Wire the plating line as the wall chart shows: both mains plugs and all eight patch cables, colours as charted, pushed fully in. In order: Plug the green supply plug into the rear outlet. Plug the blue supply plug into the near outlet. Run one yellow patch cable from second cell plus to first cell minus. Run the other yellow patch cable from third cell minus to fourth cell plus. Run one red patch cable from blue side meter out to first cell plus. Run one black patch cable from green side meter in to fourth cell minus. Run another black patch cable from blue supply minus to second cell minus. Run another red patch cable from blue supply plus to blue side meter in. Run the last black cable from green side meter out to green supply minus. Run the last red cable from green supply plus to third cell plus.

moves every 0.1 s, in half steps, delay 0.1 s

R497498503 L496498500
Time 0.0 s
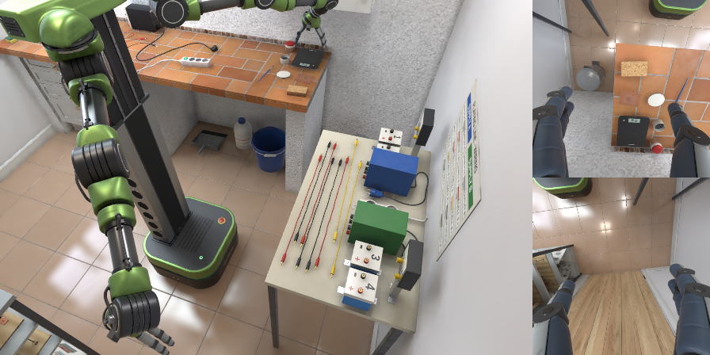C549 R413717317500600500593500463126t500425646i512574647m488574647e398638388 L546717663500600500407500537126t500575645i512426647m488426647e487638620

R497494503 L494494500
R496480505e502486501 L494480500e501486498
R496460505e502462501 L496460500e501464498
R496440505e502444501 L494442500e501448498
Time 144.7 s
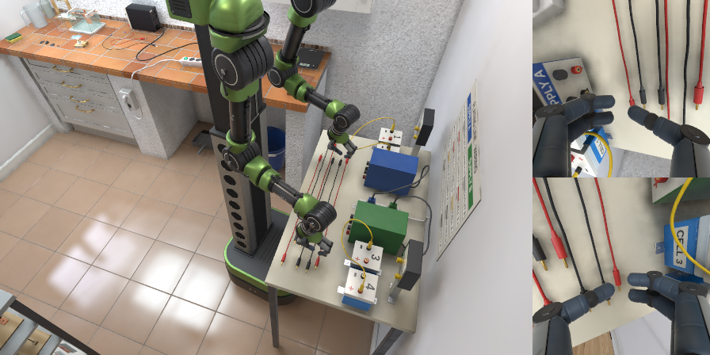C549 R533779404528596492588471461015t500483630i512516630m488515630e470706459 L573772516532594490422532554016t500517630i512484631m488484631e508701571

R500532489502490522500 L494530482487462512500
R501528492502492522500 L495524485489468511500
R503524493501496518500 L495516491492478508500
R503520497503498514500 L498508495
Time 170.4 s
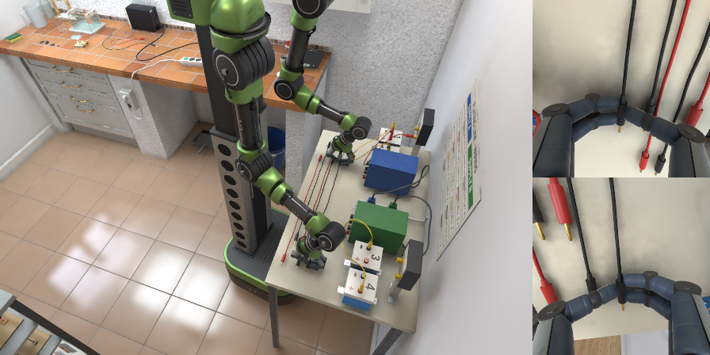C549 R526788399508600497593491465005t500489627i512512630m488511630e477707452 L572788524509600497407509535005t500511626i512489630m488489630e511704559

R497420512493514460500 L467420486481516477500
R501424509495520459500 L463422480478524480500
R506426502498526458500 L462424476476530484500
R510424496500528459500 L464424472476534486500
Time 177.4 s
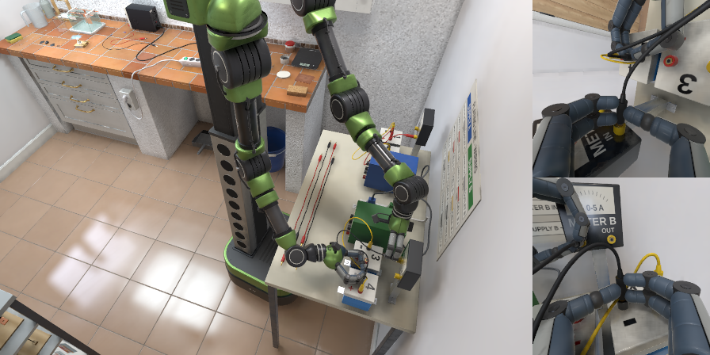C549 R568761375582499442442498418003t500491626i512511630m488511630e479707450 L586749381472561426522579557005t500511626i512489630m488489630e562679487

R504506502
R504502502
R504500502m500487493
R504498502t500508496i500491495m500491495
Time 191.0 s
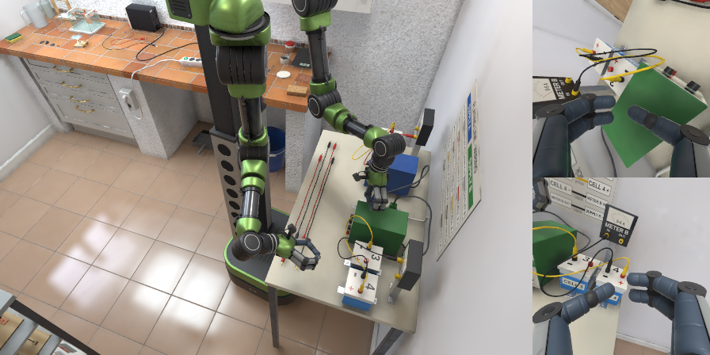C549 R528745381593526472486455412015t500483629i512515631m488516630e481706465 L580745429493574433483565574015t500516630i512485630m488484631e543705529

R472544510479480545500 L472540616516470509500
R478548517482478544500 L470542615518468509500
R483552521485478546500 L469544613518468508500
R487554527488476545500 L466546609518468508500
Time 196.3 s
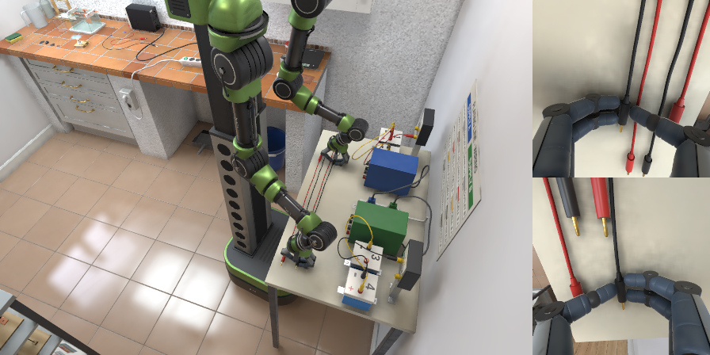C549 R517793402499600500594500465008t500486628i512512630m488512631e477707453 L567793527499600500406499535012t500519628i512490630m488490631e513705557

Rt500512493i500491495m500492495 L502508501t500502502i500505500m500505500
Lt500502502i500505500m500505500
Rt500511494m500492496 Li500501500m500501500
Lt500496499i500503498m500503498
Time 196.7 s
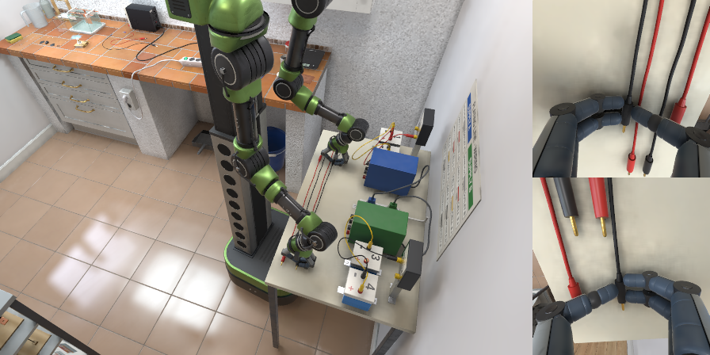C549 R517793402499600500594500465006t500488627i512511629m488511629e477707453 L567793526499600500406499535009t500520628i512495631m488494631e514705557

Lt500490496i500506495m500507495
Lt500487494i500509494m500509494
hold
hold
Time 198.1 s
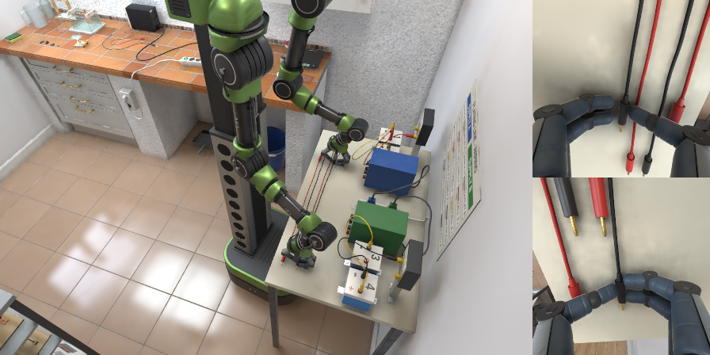C549 R517793402500600499594500465005t500488627i512511629m488511629e477707453 L567793527499600500406499535017t500517628i512483631m488483631e513704558

L484488508497500492500
L479478509496500490500t500502503
L479472509496500490500t500502502
L482472506497500490500t500501500
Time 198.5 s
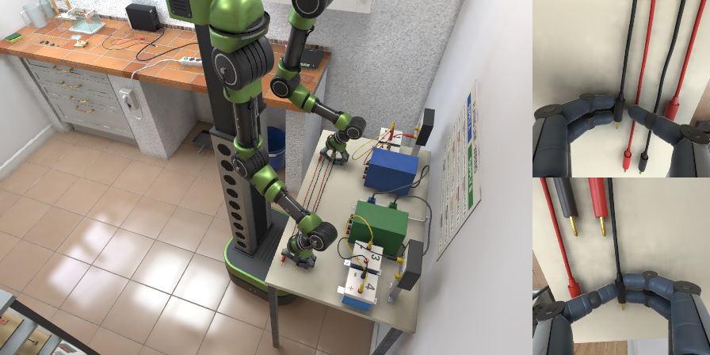C549 R517793402499600500594500465005t500488627i512511629m488511629e477707453 L565791527502600499406503535017t500518631i512483631m488483631e509703560

Lt500500498
L495490502t500499498
hold
hold
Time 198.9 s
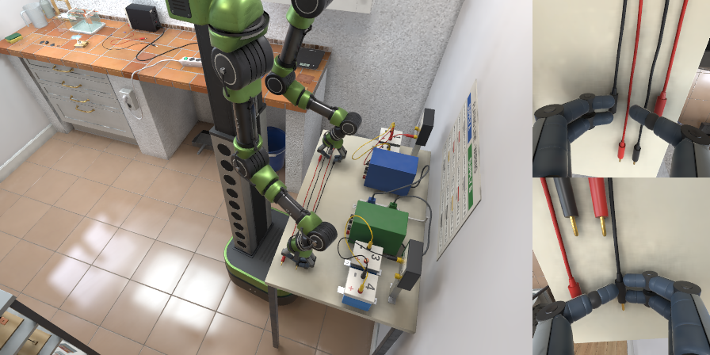C549 R517793402500600499594500465005t500488627i512511629m488511629e477707453 L563788528507600498407507535018t500518630i512483631m488483631e505702563

hold
L505504498499502502500t500499500i500501500m500501500
L511510494500502504500
L518518492501504507500
L521524491503502510500
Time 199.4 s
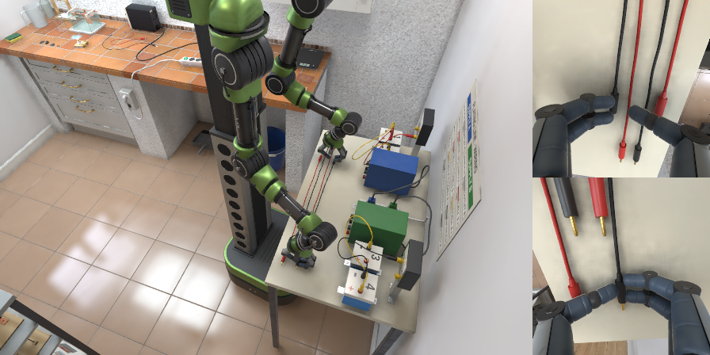C549 R517793402500600499594500465005t500488627i512511629m488511629e477707453 L564788528506600498407506536016t500517630i512484631m488484631e506702562

L520524493503502508500
L516522493
L510518496503500503500
L505514498501500503500
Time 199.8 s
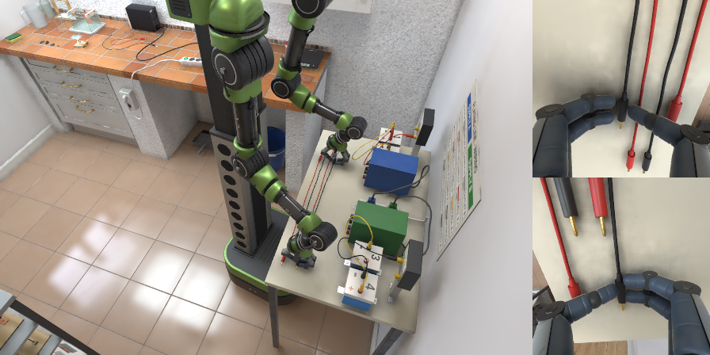C549 R517793402499600500594500465005t500488627i512511629m488511629e477707453 L567792527501600499407501537015t500517630i512484631m488484631e512704558

hold
hold
Lt500496501i500505500m500506500
hold
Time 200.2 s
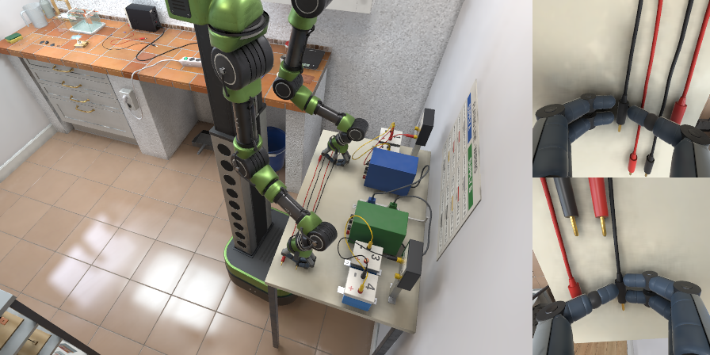C549 R517793402500600499594500465005t500488627i512511629m488511629e477707453 L567793527500600500407500537015t500516628i512484631m488484631e513704558

Li500505500
Lt500501501i500501500m500501500
Lt500496498i500503498m500504498
Lt500491494i500507495m500507495
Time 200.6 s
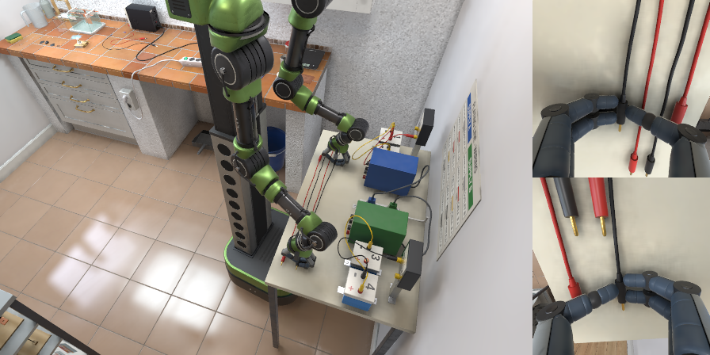C549 R517793402500600499594500465005t500488627i512511629m488511629e477707453 L567793526500600500407500537009t500514629i512488631m488488631e513705558

Lt500488492i500510494m500510494
Lt500489493i500509495
Lt500490494m500509496
Lt500490495
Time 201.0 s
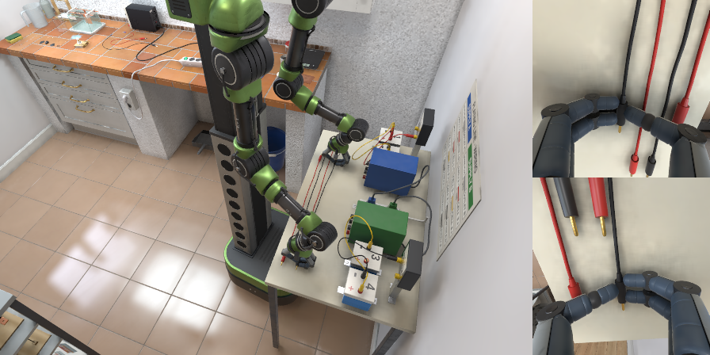C549 R517793402500600499594500465005t500488627i512511629m488511629e477707453 L567793526500600500407500537006t500512627i512489629m488489629e513705557

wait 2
R499500502501500498500t500513493i500488494m500489494 L497500501t500487492i500511494m500511494
R497494501t500513492m500488493 L496492498497500497500t500486491m500512494
R496476505497498490500 L494474498496498490500i500512494
R494454508495496485500t500513492 L493450497492498482500
R491440516493492480500 L489424495488494476500
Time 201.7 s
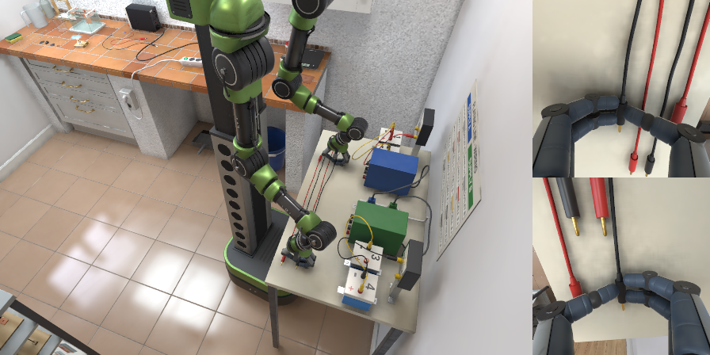C549 R517791402502600499594498466005t500489627i512511630m488511629e476707454 L567791526503600499407503537005t500511627i512489630m488489630e512704558

R489436526495488476500 L486400492483492473500
R489444537498478478500 L489382485477484471500
R490456546502470479500 L497370477473480472500
R491466555504464484500 L508366471470474473500
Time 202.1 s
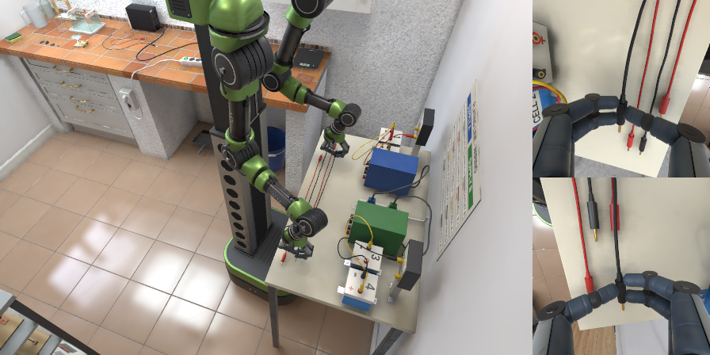C549 R516782406514599498595486473005t500489627i512511630m488511629e468706463 L566776524518598490407520530005t500511627i512489630m488489630e501700565

R488470560505460487500 L523364466469472474500
R490470565507458488500 L539370462469472476500
R490468572507456488500 L555376460468472478500
R493468579509454489500 L576388458469472481500
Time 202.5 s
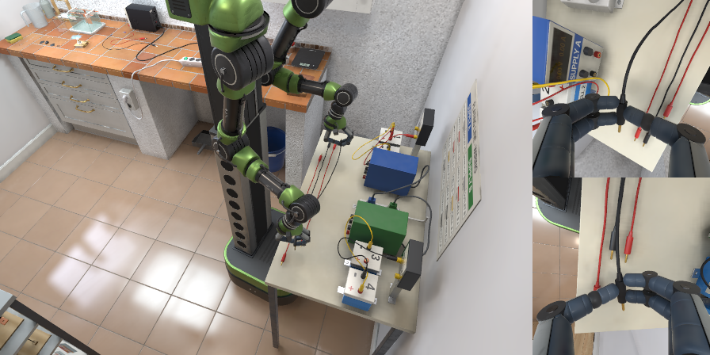C549 R514777416521598505598479494005t500489627i512511630m488511629e460703470 L570754519534592479408537512005t500511627i512489630m488489630e492695569

R499468586509454489500 L591400457468472483500t500487492i500512493m500513492
R510472591512452487500 L603416460467476484500
R523476596514454486500 L611430468466478488500
R538482602516454483500 L613446477463480491500
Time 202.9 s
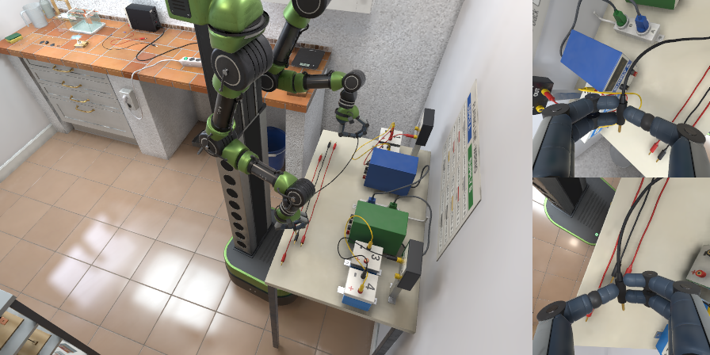C549 R515772432525595517594472520005t500489627i512511630m488511629e447699472 L587737511547582468412546489005t500511627i512489630m488489630e497699560

R550488609518456482500 L611458487462482493500
R561496616519456480500i500487492 L603472501458484496500
R568504619519458480500 L596482514457486495500
R573510623517462479500 L584494526456486497500
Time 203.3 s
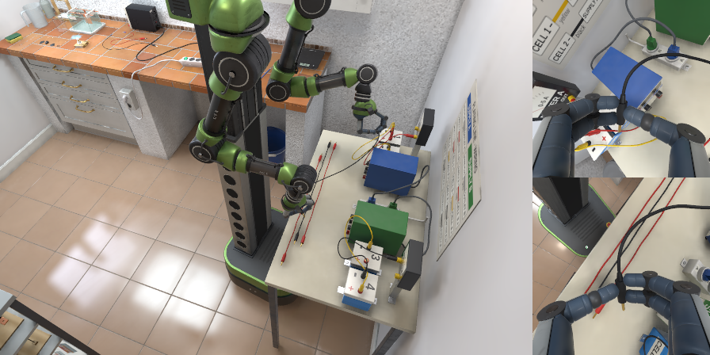C549 R522770447528591530585462537005t500489627i512511630m488511629e441698465 L602732510552574457414544473005t500511627i512489630m488489630e504703553

R574514625517464481500 L574504535454486496500
R575516628514466482500 L564512539454486496500
R575520628514466482500 L556516542452488495500
R576524626512466481500 L550520542453486494500
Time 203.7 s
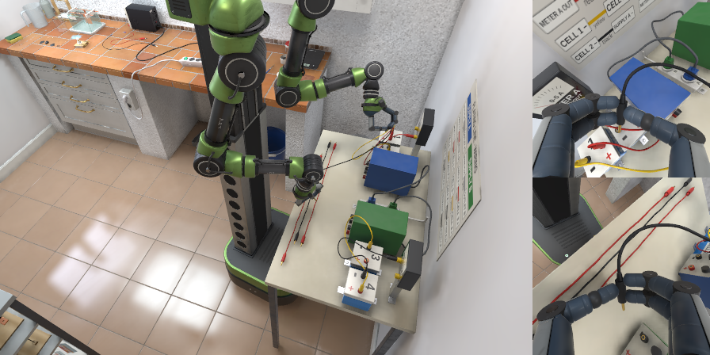C549 R534772467529585543572451549005t500489627i512511630m488511629e444700451 L614732514556561444418537457005t500511627i512489630m488489630e511705546

R575526624509468482500 L544522540452486491500
R574526619508470482500 L538526535453484489500
R577526614507472483500 L532528528453484487500
R580528606507472483500 L526528521455482488500
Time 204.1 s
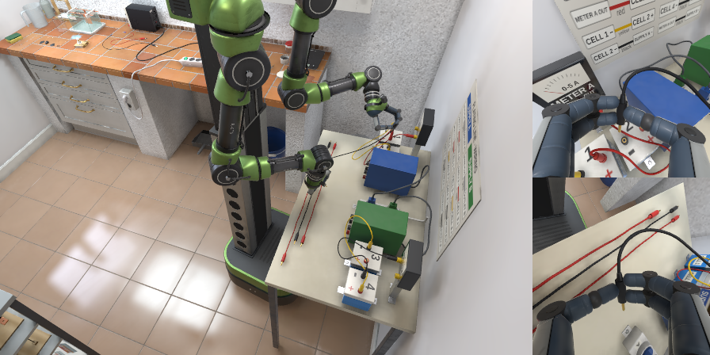C549 R546776486529580552557442558005t500489627i512511630m488511629e456704445 L621736520563542435423527443005t500511627i512489630m488489630e516706542

R585528598507474483500 L520530515456480486500
R591526589506476485500 L515532511456476486500
R595524580506478485500 L508536506459474485500
R601520570506480485500 L503542503460470486500
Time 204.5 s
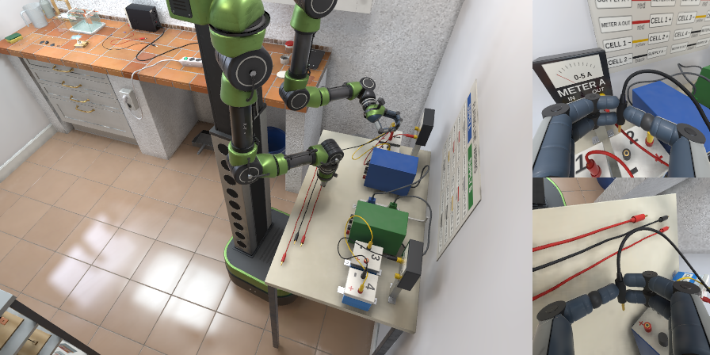C549 R559781502528576559543436563005t500489627i512511630m488511629e472707447 L625740522573520434431517429005t500511627i512489630m488489630e518706541

R604518562505480487500 L497548503464468487500
R605512550505482487500 L490554503469466492500t500488493i500513492
R597508538505486489500 L486556503476468495500
R578504521503490493500 L486550503484476498500t500486491i500513493
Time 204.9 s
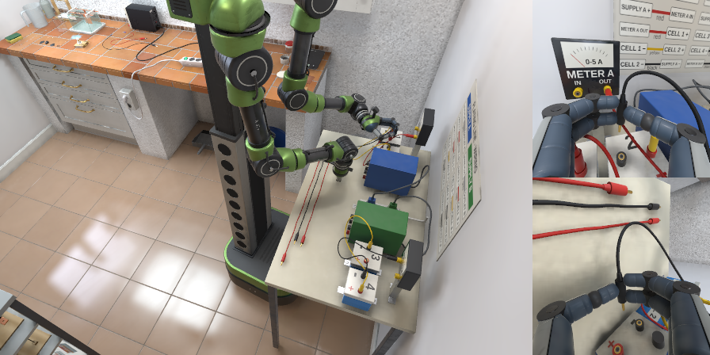C549 R578784513526572565530430565005t500489627i512511630m488511629e492706456 L625748523585502447447504415005t500511627i512489630m488489630e516705541

R555502508t500514490i500488493 L490542504489484500500
R534500501 L494528504t500488493i500511494m500511494
R519498497 L497518501t500490494i500509495m500510495
Lt500492496i500507496m500508496
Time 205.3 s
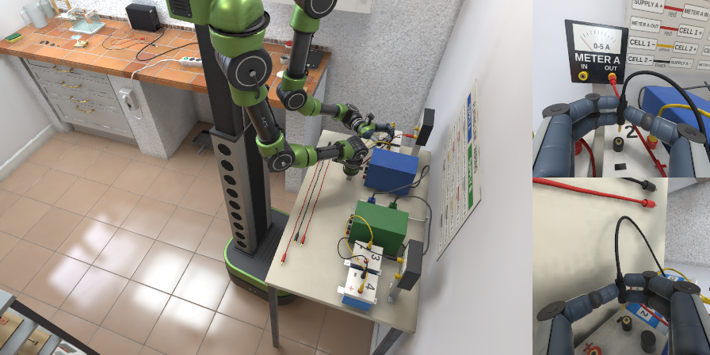C549 R585784514525571566528429565005t500489626i512511630m488511629e499705458 L624754524588500453453501412005t500511627i512489630m488489630e516705541

R503498499 Lt500494497m500507496
hold
Lt500492496m500508496
hold
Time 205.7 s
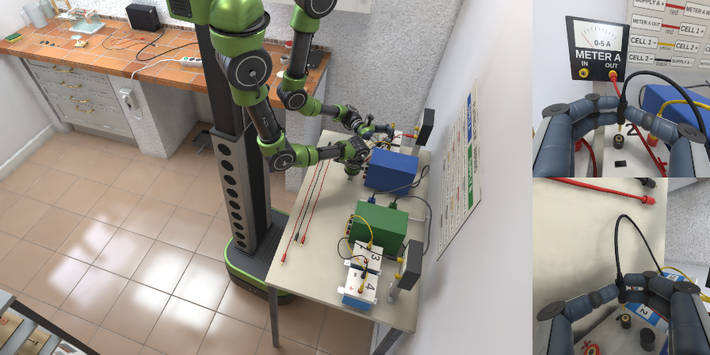C549 R586784514526571566528430565005t500489626i512511630m488511629e500705459 L624754524589500454454501411006t500512627i512489630m488489631e516705541

Lt500491495i500508495m500509495
hold
Lt500490494i500509495
L498500499
R501498498 L498502499t500489493m500510494
R502498496 L498504499i500510494
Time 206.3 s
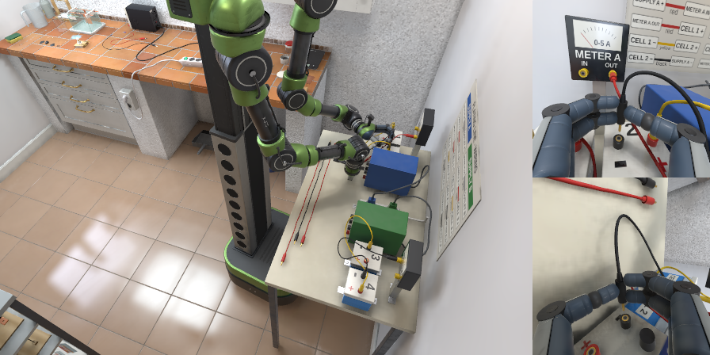C549 R586784514526571566528430565005t500489626i512511630m488511629e500705459 L624755524588500453453501412005t500512627i512489630m488489631e516706541

R506498496501500498500 L498508499
R509498495 L498512499501500498500t500488493i500511494m500511494
R511496494 L497514501
R511496494 L497516501t500487492i500512493m500512493
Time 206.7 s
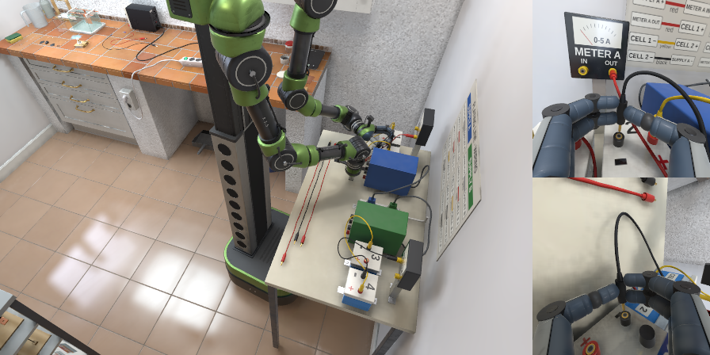C549 R587784513526571566527429565005t500489626i512511630m488511629e501704459 L624756524588500453453501412005t500511627i512489630m488489631e517706541

R511496494 L497516501t500489494i500510495m500511494
R511498494 L498514499t500491495i500508495m500509495
R511498494 L498514499t500494497i500506496m500507496
R514498493 L500516500t500496499i500505498m500505498
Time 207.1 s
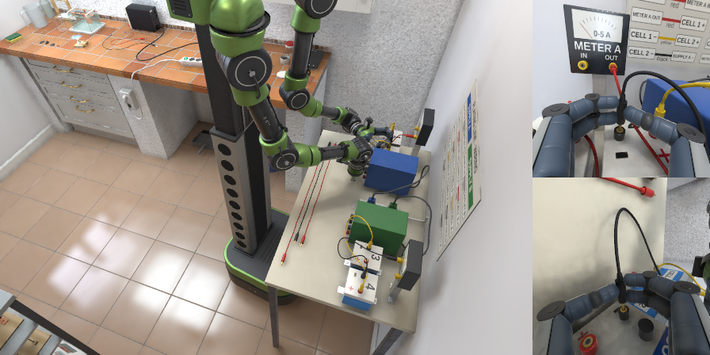C549 R589784512526571566527429565005t500489626i512511630m488511629e502704459 L624758524588500453453501412005t500511627i512489630m488489631e518706542

R516498492498502499500 L498520499
R519498491 L498524499t500494497i500506497m500506497
R521498491 L498522499t500493496m500507496
R523498492 L498524499t500492496i500507496
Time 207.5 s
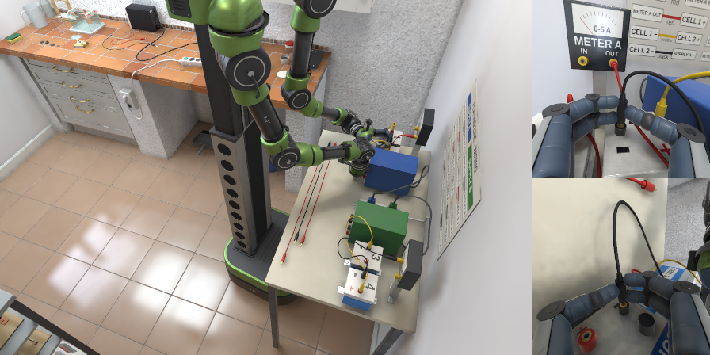C549 R591784511526571565527430566005t500489626i512511630m488511630e504703459 L624761524588499453453501412006t500512628i512489631m488489631e520706542

R521498491 L501522498t500494497i500505497m500506497
Li500506497
L503516497
Lt500493497i500506497m500506497
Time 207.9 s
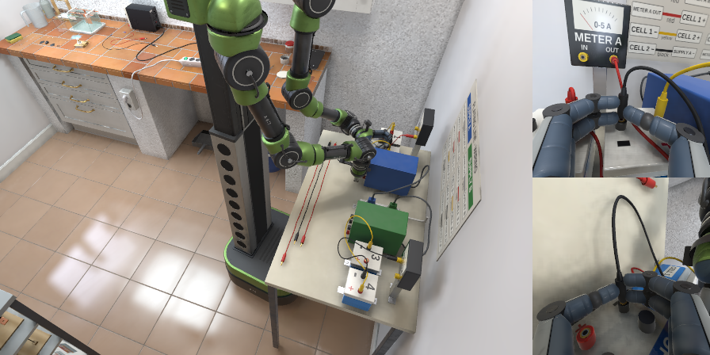C549 R592784511526571565527430566005t500489626i512511630m488511630e506703460 L624762524588499453453502412004t500511628i512490630m488490630e522706543

hold
Lt500492496i500507496m500507496
hold
Lt500491495i500508496m500508496
L503514497
L503512497t500490494i500509495m500509495
L503508497
L503504497
L503500497i500510494m500510494
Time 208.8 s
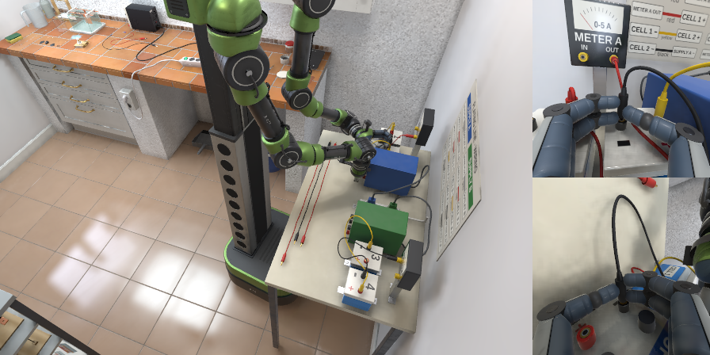C549 R592784511526571565527430566005t500489626i512511630m488512630e506703460 L624762524588499453453501412003t500510627i512490630m488490631e522706543

Lt500494496i500506496m500506496
Lt500501500i500499499m500499499
Lt500507502i500494500m500494500
Lt500508502i500493500m500493500
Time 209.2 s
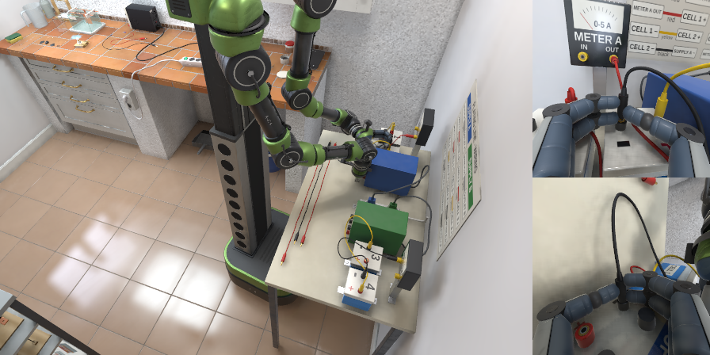C549 R593784511526571565528430566005t500489626i512511630m488511630e506703460 L624762524588500453453501412006t500512627i512489630m488489630e521706543

Lt500508503i500493501m500493501
Lm500494501
Lt500503502i500497501
L501500498t500502501m500496501
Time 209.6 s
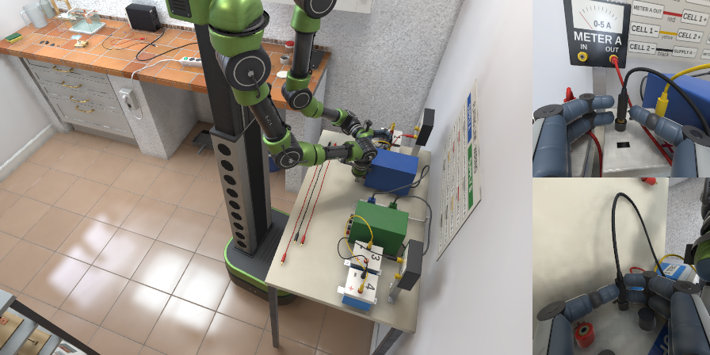C549 R593784511526571565528430566005t500489626i512511630m488511630e506703460 L624762524588499453453501412019t500519630i512483630m488484630e521706543

L501498498
L501496498
L501492498499502502500t500499500
L501488498t500499499m500498500
L501488498t500496498i500502499m500502499
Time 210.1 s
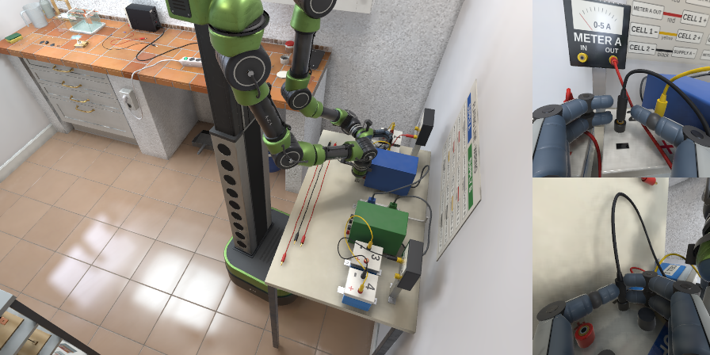C549 R593784511526571565528430566005t500489626i512511630m488511630e506703460 L624761524588500453453501412021t500520630i512482631m488482631e521706543

L502490496t500494496i500504498m500504498
R509496495 L502494496500500500500t500495497
Lm500503499
L501498498t500499500i500501500
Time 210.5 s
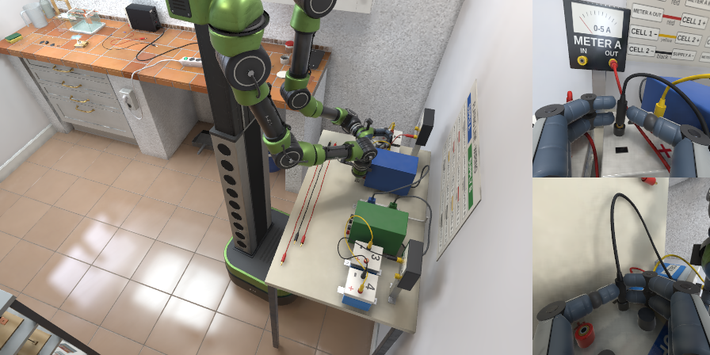C549 R593784511526571565528430566005t500489626i512511630m488511630e506703460 L624760524588500453453500412011t500514627i512486629m488486629e520706542

Lt500498500i500501500m500502500
Lt500493497i500505498m500506498
Lt500488493i500510496m500510496
Lt500488492i500510495m500510495
Lt500490494i500509496m500509496
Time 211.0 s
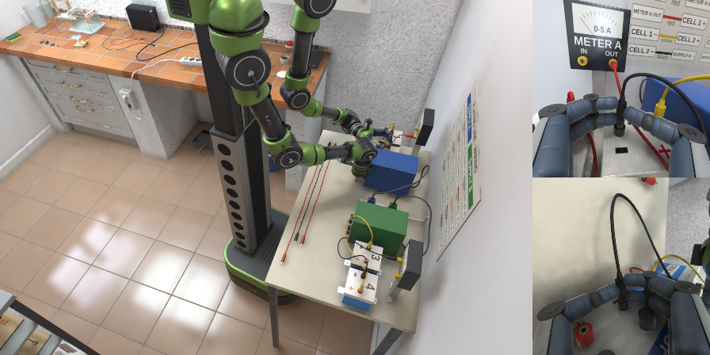C549 R593784511526571565528430566005t500489626i512511630m488511630e506703460 L624760524588500453453500412005t500511626i512488628m488489629e520706542

Lt500490494i500509496m500510495
Li500510496
Lt500489494i500510495m500511495
Lt500488493i500511494m500511494
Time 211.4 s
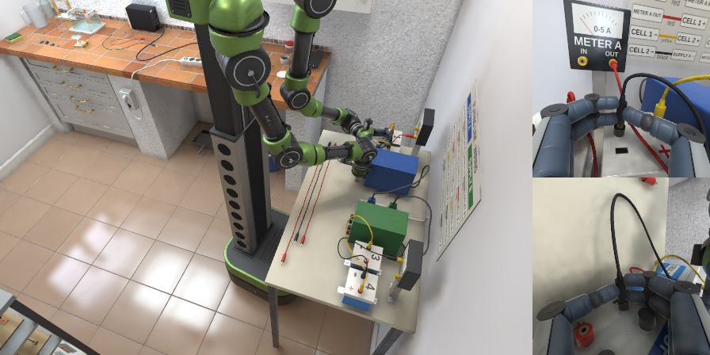C549 R593784511526571565528430566005t500489626i512511630m488511630e506703460 L624760524588500453453500412004t500510625i512489629m488489629e520706542

Lm500512494
Lt500487492
hold
Li500512493m500512493
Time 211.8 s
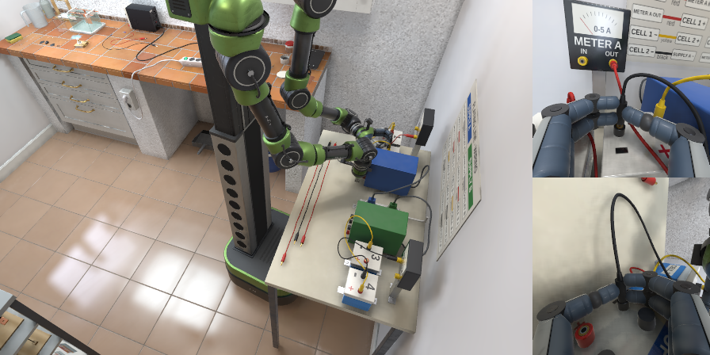C549 R593784511526571565528430566005t500489626i512511630m488511630e506703460 L624760524588500453453500412003t500509626i512489629m488489630e520706542

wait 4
L501502498
L503504497
R511496494 L503510497500500500500
L503514497
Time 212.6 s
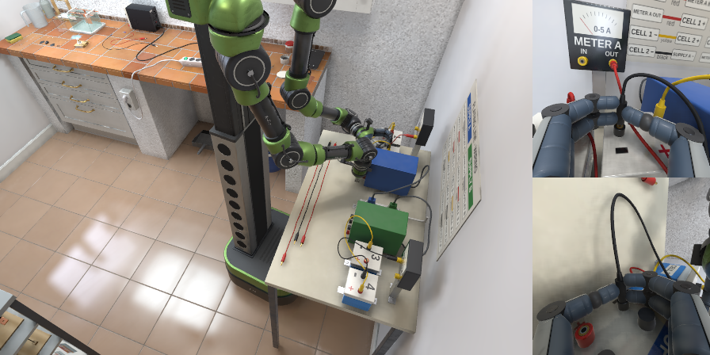C549 R593784511526571565528430566005t500489626i512511630m488511630e506703460 L624760524588500453453500412003t500509626i512489630m488489630e520706542

L502520496
R514496493 L502524496
L504524495
L504522495
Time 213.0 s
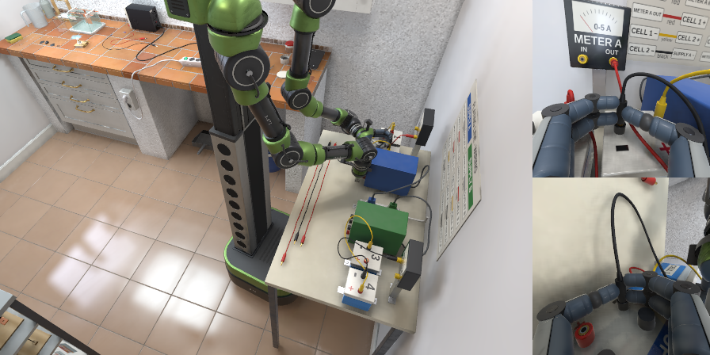C549 R593784511526571565528430566005t500489626i512511630m488511630e507703460 L624761524588499453453500412003t500509626i512489630m488489630e521706543

hold
hold
hold
R510498496 L504512495
R506498496 L504508495
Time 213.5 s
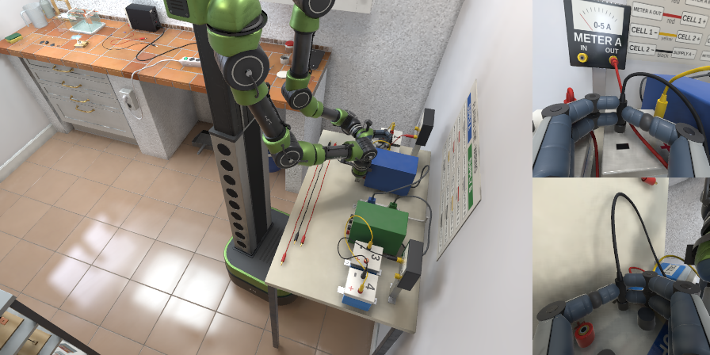C549 R593784511527571565527430566005t500489626i512511630m488511630e507703460 L624762524588499453453501412003t500509626i512489630m488489630e522706543

R503498497 L504504495
R501498498t500513491m500488493 L504500495i500512493
Rt500509495i500492496m500492496 Lt500492496i500508496m500508496
R501498498t500501500i500499499m500499499 Lt500501501i500501499m500500499
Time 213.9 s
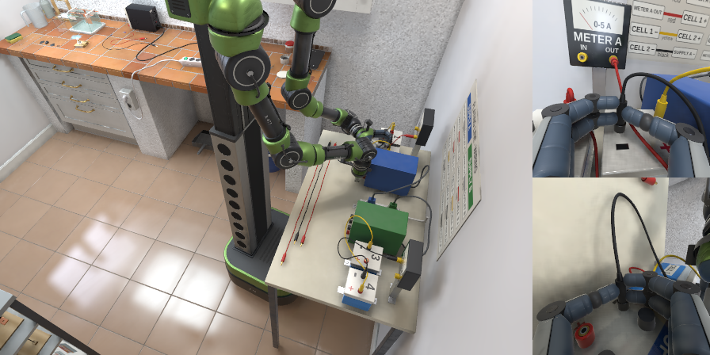C549 R593784511527571565528430566005t500489626i512511630m488511630e506703460 L624761524588500453453500412003t500509626i512489630m488489630e521706543

Rt500494503i500505501m500504501 Lt500507504i500495501m500495501
R501498498t500493503i500506501m500505501 Lt500509504i500494501m500494501
Rt500493502m500505500 Lt500509504i500494501m500494501
Rt500496501m500503500 Lt500507502i500495501m500495501
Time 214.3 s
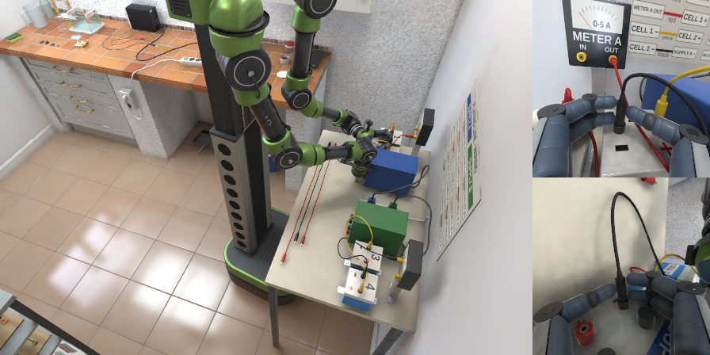C549 R593784510527571565528430566014t500484629i512515631m488515631e506703460 L624762523588500453453500412013t500516629i512485630m488485630e521706543

Rt500499500i500501500m500501500 L498500499500500500500
R496498500t500501500 L497498503t500503501
R495492496i500499500 L491498505t500501500
R493488491 L483498510t500496498i500502499m500501499
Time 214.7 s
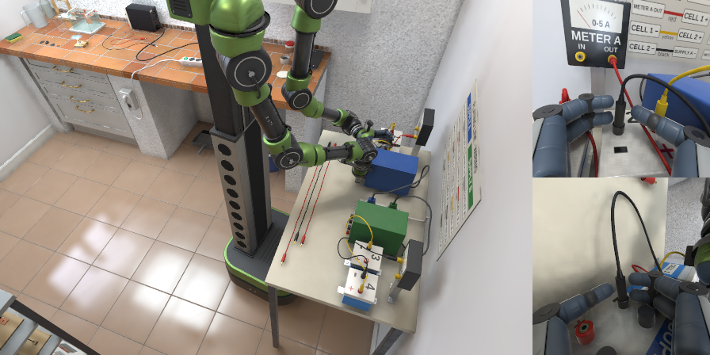C549 R593784510527571565528430565018t500482630i512517631m488517631e506703459 L625762523588500453453500412021t500521630i512482630m488483630e521706543

R492482484 L465494518t500493497i500504499m500503499
R489478480 L447486528t500492496i500505498m500505498
R487480479 L434470535502502501500
R488482482502502501500t500501500i500499500m500498499 L433452537504504502500t500502502i500499501m500499501
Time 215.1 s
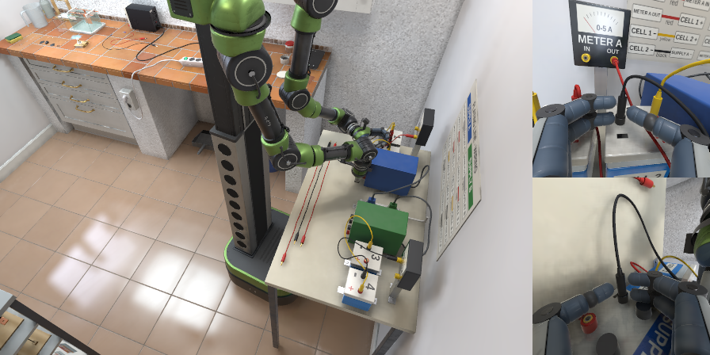C549 R592781508526571565528430566017t500482629i512516631m488517632e504704458 L619761526588500453453500412011t500514627i512486629m488486629e518706541

R482486480501508503500 L457434532510512502500
R473488476500514504500m500498499 L488420523517520505500
R463488470500518506500 L518410514527526509500t500502502
R455486467499522508500 L536404508532528511500t500501500
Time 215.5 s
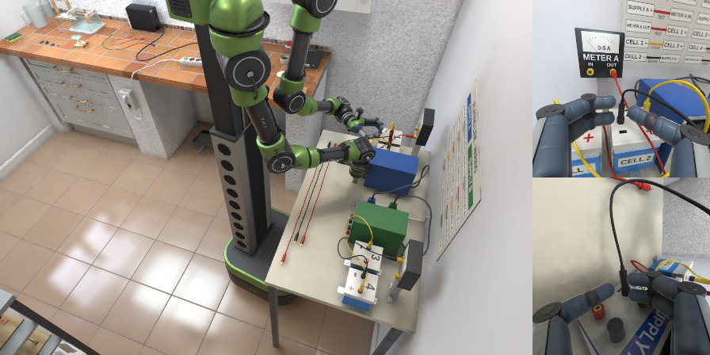C549 R589779505528571564531430564015t500483629i512515631m488516631e500705457 L613751531585505447447504415015t500516629i512485630m488485630e513704534

R451484462498524510500 L539404501539528512500
R449484462498526510500 L536408496541524510500
R448484457499528508500 L531418489543520511500
R447486455499528508500 L524428484546518510500
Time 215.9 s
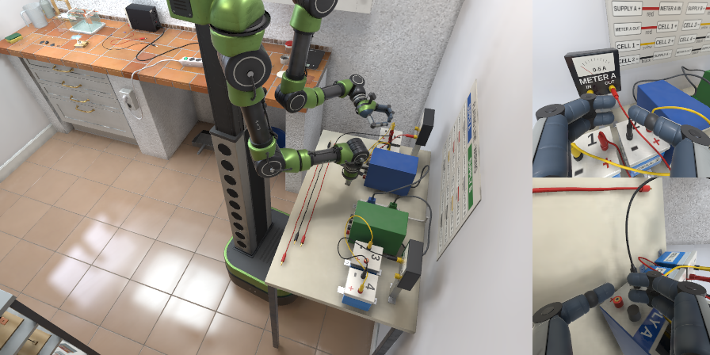C549 R581777498534574558545433559015t500483629i512515631m488515630e489707453 L620735531574525438434519428015t500517629i512485630m488485630e515705537

R446488452499530508500 L517440479547514511500
R447490450497530507500 L511454472548512509500
R446492447497532507500 L505470467549512507500
R447494446497534507500 L500486463548514505500
